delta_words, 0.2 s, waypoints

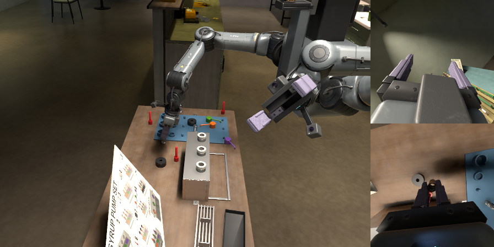R -76 831 1235, -26 97 2, 6 0 100, 21. L 168 258 476, -52 -22 -82, -58 80 16, 94. Base. Camera 1748, 2 53 85, 100 -3 0

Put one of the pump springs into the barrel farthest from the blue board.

R right 28 up 19 near 40 tipaway 0 close 6 L right 0 B500500500
